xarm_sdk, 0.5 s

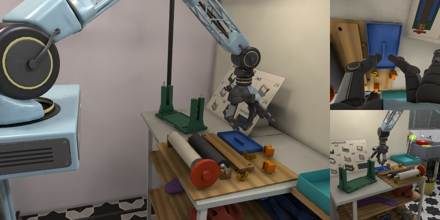R 780 266 86, 9 0 -100, 100 3 9, 16, tips 0 -21 176, 30 125 157, 0 18 178, -30 125 157. Camera 203 -541 471, 28 90 -33, 96 -29 3
arm.set_servo_cartesian([779.5, 265.7, 86.2, 175.0, 0.0, 91.9])
arm.set_gripper_position(89)
arm.move_thumb(0.0, -20.8, 175.9)
arm.move_index(30.3, 124.7, 156.8)
arm.move_middle(0.0, 18.5, 178.1)
arm.move_ring(-30.3, 124.7, 156.7)

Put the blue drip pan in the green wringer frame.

arm.set_servo_cartesian([779.7, 266.0, 79.8, 176.0, 0.3, 92.9])
arm.set_gripper_position(91)
arm.move_thumb(0.0, -20.7, 175.9)
arm.move_index(30.3, 124.7, 156.1)
arm.move_middle(0.0, 19.0, 177.7)
arm.move_ring(-30.3, 124.7, 156.1)
